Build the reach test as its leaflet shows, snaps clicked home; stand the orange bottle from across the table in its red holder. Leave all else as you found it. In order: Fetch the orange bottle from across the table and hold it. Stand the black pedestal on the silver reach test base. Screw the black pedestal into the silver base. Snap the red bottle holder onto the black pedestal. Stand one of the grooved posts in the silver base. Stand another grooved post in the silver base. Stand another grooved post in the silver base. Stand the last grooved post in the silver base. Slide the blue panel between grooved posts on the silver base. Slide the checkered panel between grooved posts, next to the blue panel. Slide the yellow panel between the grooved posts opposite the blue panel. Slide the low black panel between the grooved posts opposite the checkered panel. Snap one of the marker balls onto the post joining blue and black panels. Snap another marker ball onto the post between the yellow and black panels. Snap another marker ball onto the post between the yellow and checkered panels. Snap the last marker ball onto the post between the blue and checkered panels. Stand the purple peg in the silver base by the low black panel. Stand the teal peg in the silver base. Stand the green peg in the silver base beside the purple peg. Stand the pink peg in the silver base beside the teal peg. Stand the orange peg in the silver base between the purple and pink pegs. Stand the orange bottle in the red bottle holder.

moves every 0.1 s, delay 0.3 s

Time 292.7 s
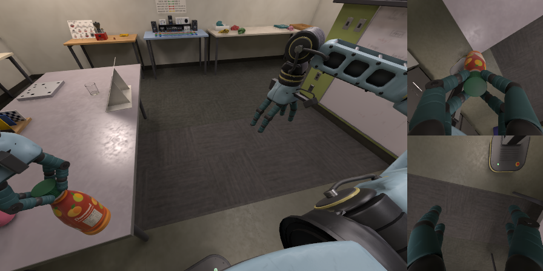C545 R558583344500600499410500456112t519434631i519566631m481566631r481434631e609542288 L422574279500600499528501596016t519516630i519484630m481487629r481512630e379543220

Li504537474m505527485r505472484 B493502497
Li504537474m505527485r505472484 B493503496
Li504537474m505527485r505472484 B492504496
Li504537474m505527485r505472484 B490504496
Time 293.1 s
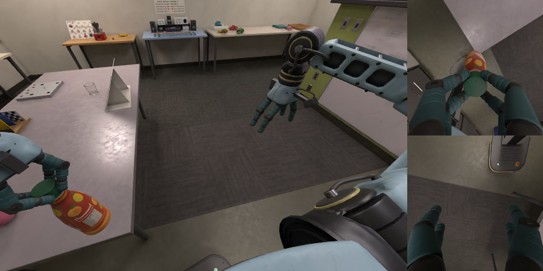C545 R558582344500600500410500456112t519434631i519566631m481566631r481434631e609542289 L422574279500600499528501596016t519516630i519484630m481487629r481512630e379543220

Li504537474m505527485r505472484 B489504495
Li504537474m505527485r505472484 B489504495
Li504537474m505527485r505472484 B488505494
Li504537474m505527485r505472484 B487505494
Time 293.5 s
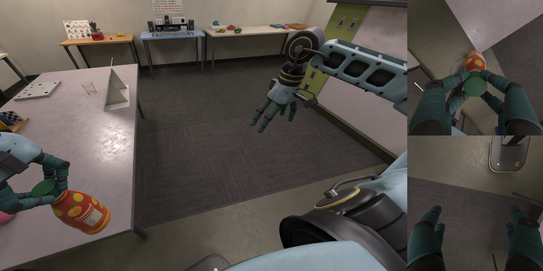C545 R558583344500600500410500456112t519434631i519566631m481566631r481434631e609542288 L422574279500600499528501596016t519516630i519484630m481487629r481512630e379543220

Li504537474m505527485r505472484 B487505494
Li504537474m505527485r505472484 B487505494
Li504537474m505527485r505472484 B486506493
Li504537474m505527485r505472484 B485506493
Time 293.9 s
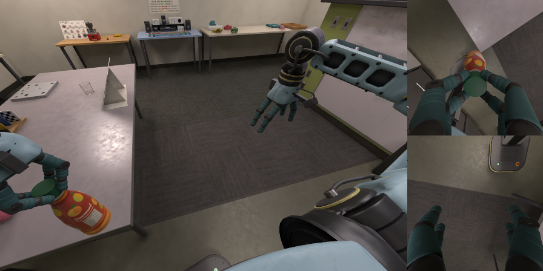C545 R558583344500600500410500456112t519434631i519566631m481566631r481434631e609542289 L422574279500600499528501596016t519516630i519484630m481487629r481512630e379543220

Li504537474m505527485r505472484 B484506493
Li504537474m505527485r505472484 B484506493
Li504537474m505527485r505472484 B484507493
Li504537474m505527485r505472484 B484507492
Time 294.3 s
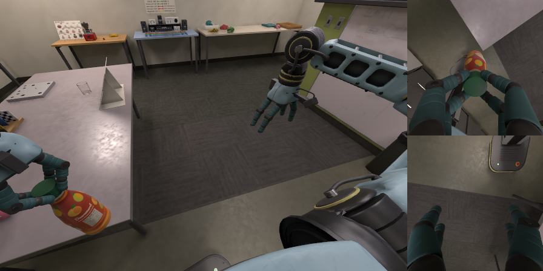C545 R558583344500600500410500456112t519434631i519566631m481566631r481434631e609542288 L422574279500600499528501596016t519516630i519484630m481487629r481512630e379543220

Li504537474m505527485r505472484 B483507492
Li504537474m505527485r505472484 B483507492
Li504537474m505527485r505472484 B483507493
Li504537474m505527485r505472484 B483506492
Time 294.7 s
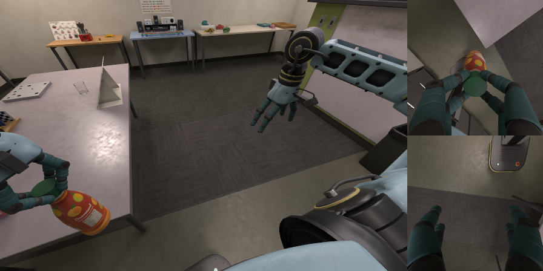C545 R558583344500600500410500456112t519434631i519566631m481566631r481434631e609542290 L422574279500600499528501596016t519516630i519484630m481487629r481512630e379543221

Li504537474m505527485r505472484 B483506492
Li504537474m505527485r505472484 B483507492
Li504537474m505527485r505472484 B483507493
Li504537474m505527485r505472484 B484507493
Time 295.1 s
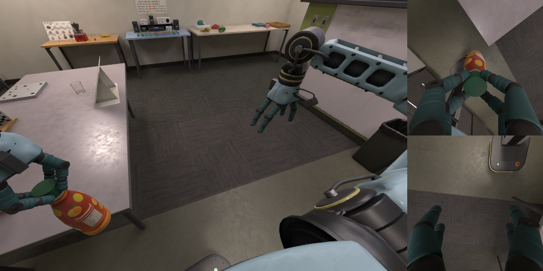C545 R558582344500600500410500456112t519434631i519566631m481566631r481434631e609542290 L422574279500600499528501596016t519516630i519484630m481487629r481512630e379543221

Li504537474m505527485r505472484 B484506493
Li504537474m505527485r505472484 B484506492
Li504537474m505527485r505472484 B484506492
Li504537474m505527485r505472484 B485506493
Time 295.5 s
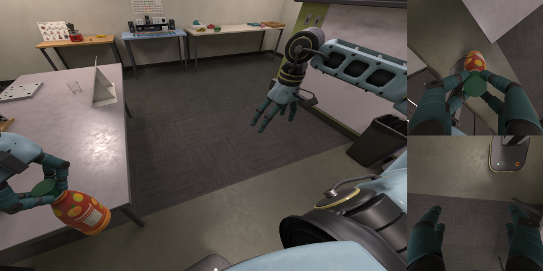C545 R558582344500600500410500456112t519434631i519566631m481566631r481434631e609542290 L422574279500600499528501596016t519516630i519484630m481487629r481512630e379543221

Li504537474m505527485r505472484 B486506494
Li504537474m505527485r505472484 B487506494
Li504537474m505527485r505472484 B487505494
Li504537474m505527485r505472484 B487505494
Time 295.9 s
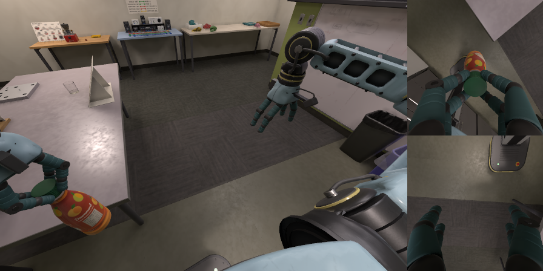C545 R557583344500600500410500456112t519434631i519566631m481566631r481434631e608542290 L422574279500600499528501596016t519516630i519484630m481487629r481512630e379543221

Li504537474m505527485r505472484 B488505494
Li504537474m505527485r505472484 B489504495
Li504537474m505527485r505472484 B490504496
Li504537474m505527485r505472484 B491504496
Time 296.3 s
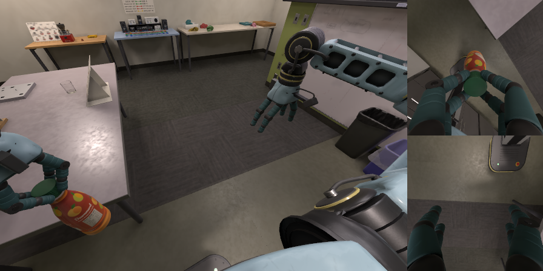C545 R558583344500600500410500456112t519434631i519566631m481566631r481434631e609542289 L422574279500600499528501596016t519516630i519484630m481487629r481512630e379543221

Li504537474m505527485r505472484 B492504496
Li504537474m505527485r505472484 B492503496
Li504537474m505527485r505472484 B493502497
Li504537474m505527485r505472484 B494502498
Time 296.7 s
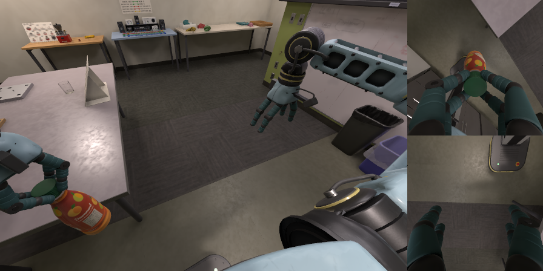C545 R557583344500600500410500456112t519434631i519566631m481566631r481434631e609542289 L422574279500600499528501596016t519516630i519484630m481487629r481512630e379543221

Li504537474m505527485r505472484 B496502498
Li504537474m505527485r505472484 B497501498
Li504537474m505527485r505472484 B498501499
Li505537474m505527485r505472484 B498501499
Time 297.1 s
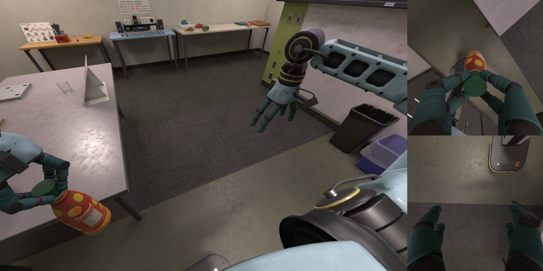C545 R557583344500600500410500456112t519434631i519566631m481566631r481434631e609542289 L422574279500600499528501596016t519516630i519484630m481487629r481512630e379543221

Li505537474m505527485r505472484
Li505537474m505527485r505472484
Li505537474m505527485r505472484 B500501500
Li505537474m505527485r505472484 B500503500
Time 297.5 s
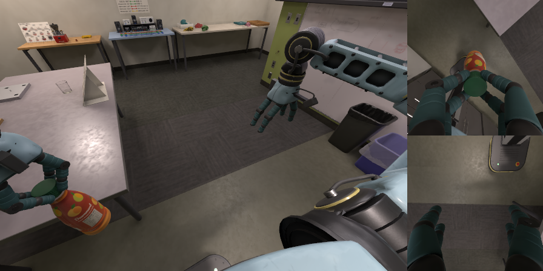C545 R558583344500600500410500456112t519434631i519566631m481566631r481434631e609542289 L422574279500600499528501596016t519516630i519484630m481487629r481512630e379543220

Li505537474m505527485r505472484 B500504499
Li505537474m505527485r505472484 B500505499
Li505537474m505527485r505472484 B500506499
Li505537474m505527485r505472484 B500507499
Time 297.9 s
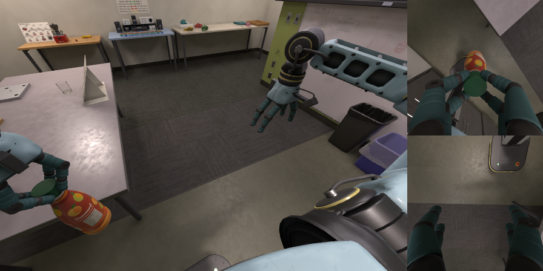C545 R557583344500600499410500456112t519434631i519566631m481566631r481434631e609542288 L422574279500600499528501596016t519516630i519484630m481487629r481512630e379543220

Li505537474m505527485r505472484 B500508498
Li505537474m505527485r505472484 B500508498
Li505537474m505527485r505472484 B500509498
Li505537474m505527485r505472484 B500510498
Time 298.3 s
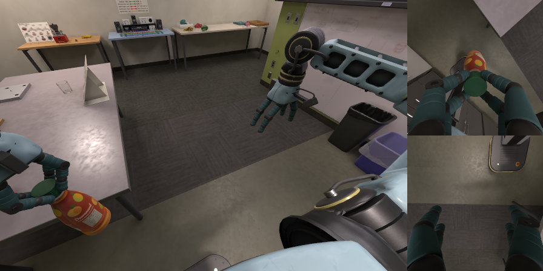C545 R557583344500600500410500456112t519434631i519566631m481566631r481434631e609542289 L422574279500600499528501596016t519516630i519484630m481487629r481512630e379543220

Li505537474m505527485r505472484 B500510498
Li505537474m505527485r505472484 B499510498
Li505537474m505527485r505472484 B499511498
Li505537473m505527485r505472483 B500511498
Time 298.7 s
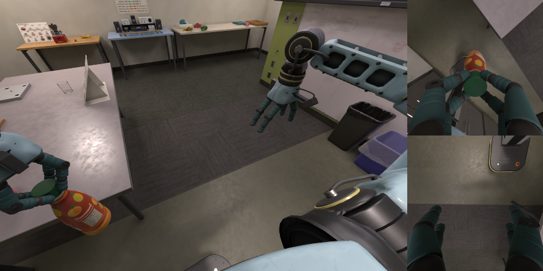C545 R557583344500600500410500456112t519434631i519566631m481566631r481434631e609542289 L422574279500600499528501596016t519516630i519484630m481487629r481512630e380543220

Li505537473m505527485r505472483 B500511498
Li505537473m505527485r505472483 B500511498
Li505537473m506527485r505472483 B500511497
Li505537474m506527485r505472484 B500511497
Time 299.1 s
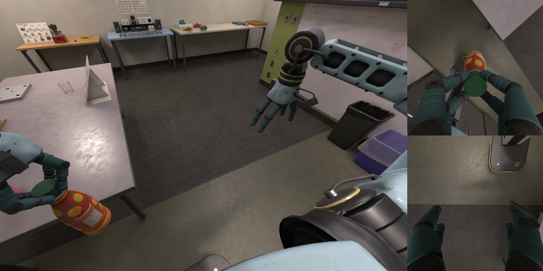C545 R557582344500600500410500456112t519434631i519566631m481566631r481434631e609542289 L422574279500600499528501596016t519516630i519484630m481487629r481512630e380543221

Lt498475486i505537474m506527485r505472484 B500510498
Li505537473m506527485r505472483 B500510498
Li505537474m506527485r505472484 B500509498
Li505537474m506527485r505472484 B499509498
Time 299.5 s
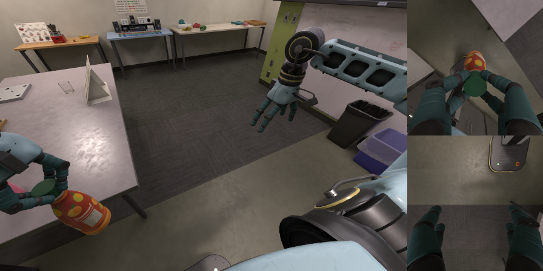C545 R558583344500600500410500456112t519434631i519566631m481566631r481434631e609542289 L422574279500600499528501596016t519516630i519484630m481487629r481512630e380543220

Lt498475487i505537474m506527485r505472484 B499508499
Li505537474m506527485r505472484 B500507499
Li505537474m506527485r505472484 B500506499
Li505537474m506527485r505472484 B500506499
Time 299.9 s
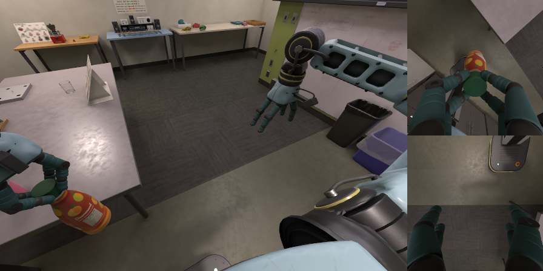C545 R558583344500600500410500456112t519434631i519566631m481566631r481434631e609542289 L422574279500600499528501596016t518516630i519484630m481487630r481512630e380543220

Li505537474m505527485r505472484 B500505499
Li505537474m505527485r505472484 B500503499
Li505537474m505527485r505472484 B500502499
Li505537474m505527485r505472484
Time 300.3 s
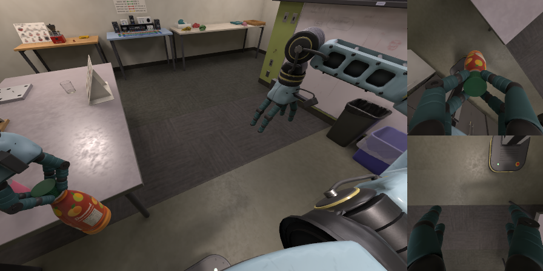C545 R558583344500600500410500456112t519434631i519566631m481566631r481434631e609542289 L422574279500600499528501596016t518516630i519484630m481487630r481512630e380543220

Li505537474m505527485r505472484
Li505537474m505527485r505472484 B500501500
Li505537474m505527485r505472484 B500503499
Li505537474m505527485r505472484 B500505499
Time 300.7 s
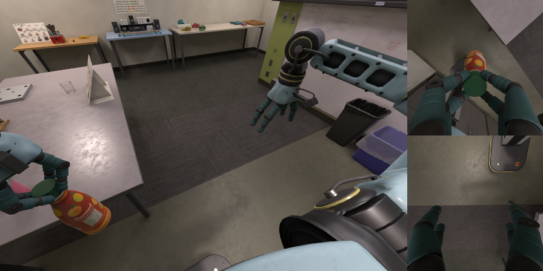C545 R558583344500600500410500456112t519434631i519566631m481566631r481434631e609542289 L422574279500600499528501596016t518516630i519484630m481487630r481512630e379543220

Li505537474m505527485r505472484 B500506499
Li505537474m505527485r505472484 B500508499
Li505537474m505527485r505472484 B500509498
Li505537474m505527485r505472484 B499510498
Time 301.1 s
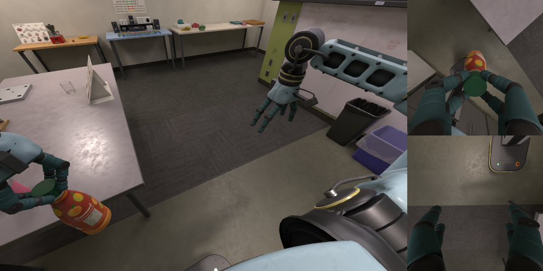C545 R557583344500600500410500456112t519434631i519566631m481566631r481434631e609542288 L422574279500600499528501596016t518516630i519484630m481487630r481512630e379543220

Li505537474m505527485r505472484 B499510498
Li505537474m505527485r505472484 B500510498
Li505537474m505527485r505472484 B500510498
Li505537474m505527485r505472484 B500511498
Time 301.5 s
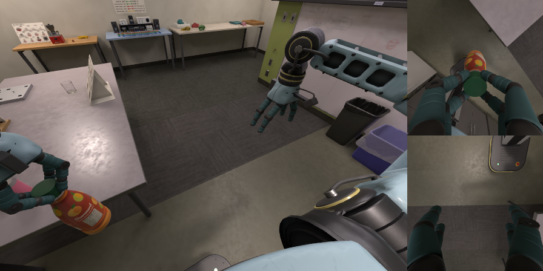C545 R558583344500600500410500456112t519434631i519566631m481566631r481434631e609542288 L422574279500600499528501596016t518516630i519484630m481487630r481512630e379543220

Li504537474m505527485r505472484 B500511498
Li504537474m505527485r505472484 B500510498
Li504537474m505527485r505472484 B500508498
Li504537474m505527485r505472484 B500507498
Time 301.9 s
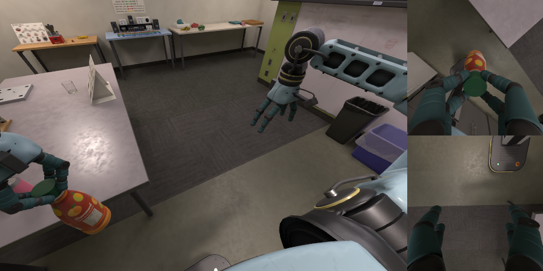C545 R557583344500600500410500456112t519434631i519566631m481566631r481434631e609542289 L422574279500600499528501596016t518516630i519484630m481487630r481512630e380543220

Li504537474m505527485r505472484 B500506498
Li504537474m505527485r505472484 B500505499
Li504537474m505527485r505472484 B500504500
Li504537474m505527485r505472484
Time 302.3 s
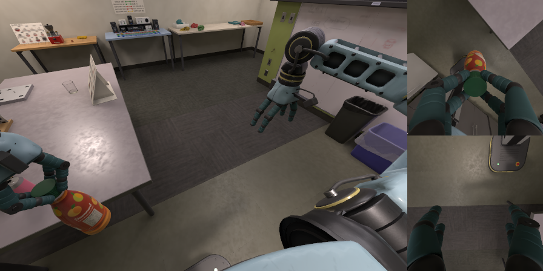C545 R558582344500600500410500456112t519434631i519566631m481566631r481434631e609542289 L422574279500600499528501596016t518516630i519484630m481487630r481512630e380543220

Li504537474m505527485r505472484
Li504537474m505527485r505472484 B500501499
Li504537474m505527485r505472484 B500502499
Li504537474m505527485r505472484 B500503499
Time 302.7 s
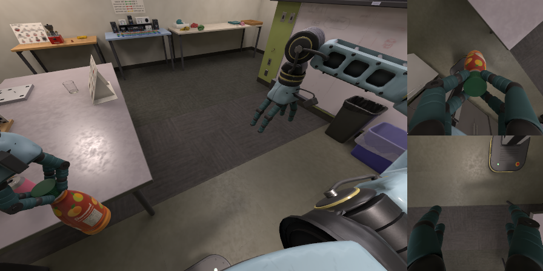C545 R558582344500600500410500456112t519434631i519566631m481566631r481434631e609542289 L422574279500600499528501596016t518516630i519484630m481487630r481512630e380543220

Li504537474m505527485r505472484 B500504499
Li504537474m505527485r505472484 B499506499
Li504537474m505527485r505472483 B499507499
Li504537474m505527485r505472484 B500507499
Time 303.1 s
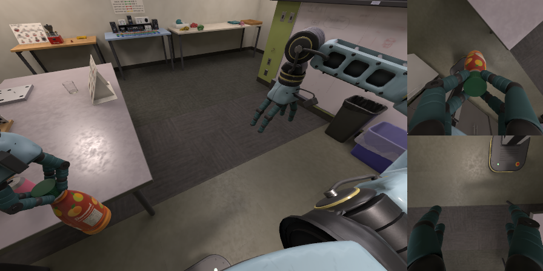C545 R557583344500600500410500456112t519434631i519566631m481566631r481434631e609542289 L422574279500600499528501596016t518516630i519484630m481487630r481512630e379543220

Li504537474m505527485r505472484 B500508498
Li504537474m505527485r505472484 B500509498
Li504537474m505527485r505472483 B500509498
Li504537474m505527485r505472483 B500510498
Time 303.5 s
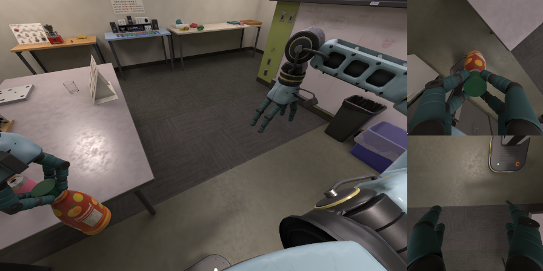C545 R557583344500600500410500456112t519434631i519566631m481566631r481434631e609542289 L422574279500600499528501596016t518516630i519484630m481487630r481512630e379543220

Li504537474m505527485r505472483 B500510498
Li504537474m505527485r505472484 B500511498
Li504537474m505527485r505472484 B500511498
Li504537474m505527485r505472484 B499511497
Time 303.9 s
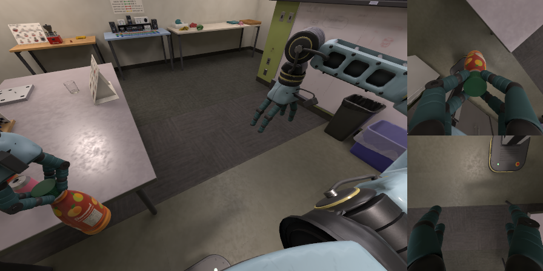C545 R557583344500600500410500456112t519434631i519566631m481566631r481434631e609542289 L422574279500600499528501596016t518516630i519484630m481487630r481512630e380543220

Li504537473m505527484r505472483 B499511497
Li504537473m505527484r505472483 B500511498
Li504537474m505527485r505472484 B500511498
Li504537474m505527485r505472484 B500510498
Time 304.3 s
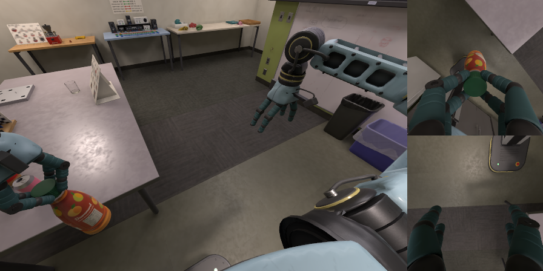C545 R558583344500600500410500456112t519434631i519566631m481566631r481434631e609542289 L422574279500600499528501596016t518516630i519484630m481487630r481512630e380543220

Li504537474m505527485r505472484 B500510498
Li504537473m505527484r505472483 B500509498
Li504537473m505527484r505472483 B500509498
Li504537474m505527485r505472484 B500508499
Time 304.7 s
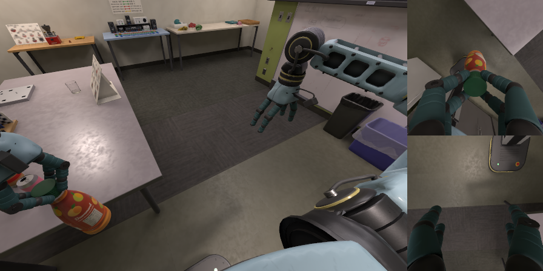C545 R558583344500600500410500456112t519434631i519566631m481566631r481434631e609542289 L422574279500600499528501596016t518516630i519484630m481487630r481512630e380543220

Li504537474m505527485r505472484 B500507499
Li504537474m505527485r505472484 B500506499
Li504537473m505527484r505472483 B500505499
Li504537473m505527484r505472483 B499504499
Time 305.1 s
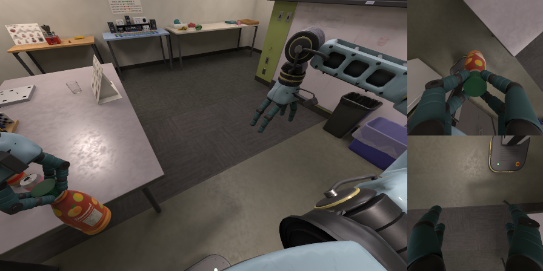C545 R558582344500600500410500456112t519434631i519566631m481566631r481434631e609542289 L422574279500600499528501596016t518516630i519484630m481487630r481512630e379543220

Li504537474m505527485r505472484
Li504537474m505527485r505472484 B500501499
Li504537474m505527485r505472484
Li504537473m505527484r505472483 B500502500
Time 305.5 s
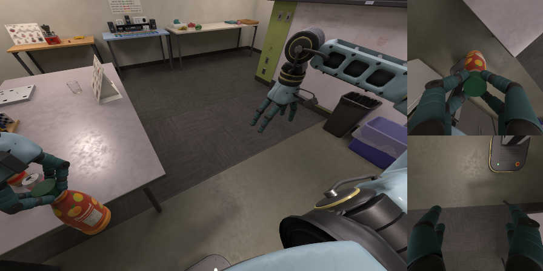C545 R558582344500600500410500456112t519434631i519566631m481566631r481434631e609542289 L422574279500600499528501596016t518516630i519484630m481487630r481512630e379543220

Li504537473m505528484r505472483 B500503500
Li504537474m505528485r505472484 B500504499
Li504537474m505527485r505472484 B500505499
Li504537473m505527484r505472483 B500507499
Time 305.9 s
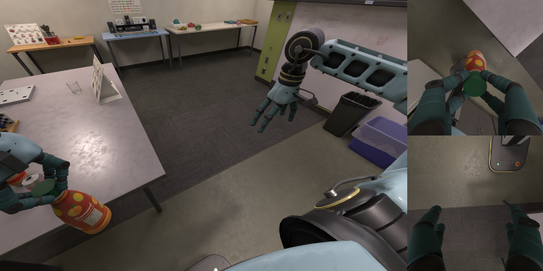C545 R557583344500600499410500456112t519434631i519566631m481566631r481434631e609542288 L422574279500600499528501596016t518516630i519484630m481487630r481512630e379543220

Li504537473m505528484r505472483 B500508498
Li504537473m505528484r505472483 B500509498
Li504537473m505528484r505472483 B500510498
Li504537473m505528484r505472483 B500510498
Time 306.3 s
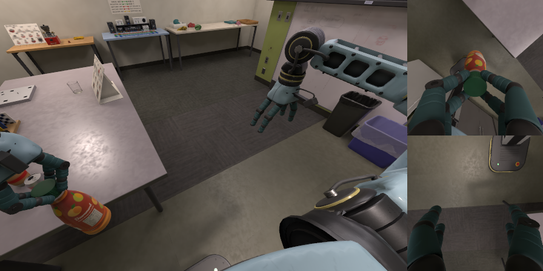C545 R557583344500600500410500456112t519434631i519566631m481566631r481434631e609542289 L422574279500600499528501596016t518516630i519484630m481487630r481512630e379543220

Li504537473m505528484r505472483 B499510498
Li504537473m505528484r505472483 B499511498
Li504537473m505528484r505472483 B500511498
Li504537473m505528484r505472483 B500510498
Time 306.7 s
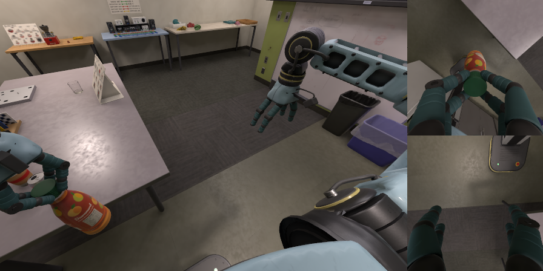C545 R558583344500600500410500456112t519434631i519566631m481566631r481434631e609542288 L422574279500600499528501596016t518516630i519484630m481487630r481512630e379543220

Li504537473m505528484r505472483 B500509498
Li504537473m505528484r505472483 B500508498
Li504537473m505528484r505472483 B500507498
Li504537473m505528484r505472483 B500506499
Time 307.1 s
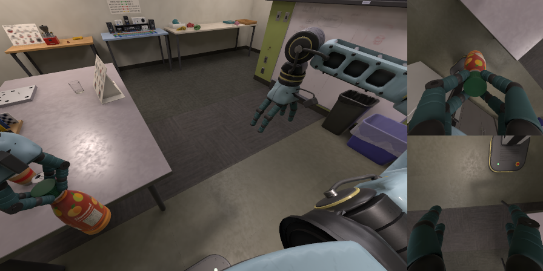C545 R558583344500600500410500456112t519434631i519566631m481566631r481434631e609542289 L422574279500600499528501596016t518516630i519484630m481487630r481512630e379543220

Li504537473m505528484r505472483 B500504499
Li504537473m505528484r505472483 B500503499
Li504537473m505528484r505472483
Li504537473m505528484r505472483
